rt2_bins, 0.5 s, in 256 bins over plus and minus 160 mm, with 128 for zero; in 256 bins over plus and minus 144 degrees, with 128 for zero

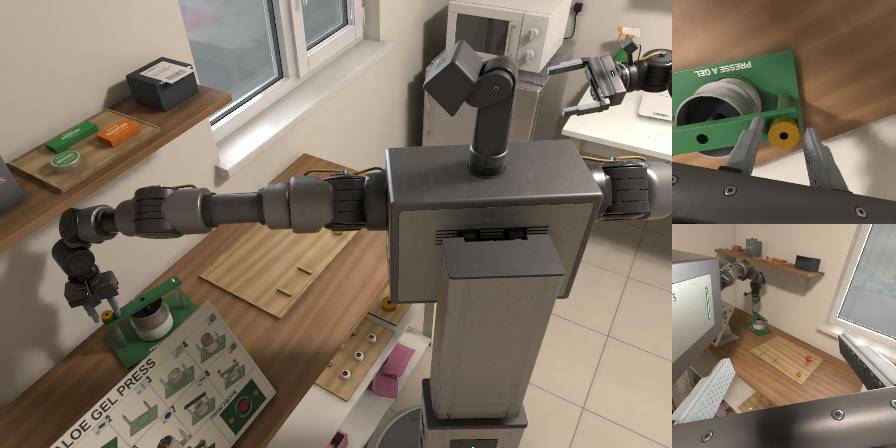R 374 -235 556, -4 99 -15, 92 10 38, 110. L 100 889 147, 0 0 -100, -34 94 0, 42. Base. Camera -723 218 1156, 74 6 -66, 2 -100 -7

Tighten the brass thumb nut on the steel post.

0 128 128 128 128 128 128 0 128 128 128 128 128 161 205 128 128 128
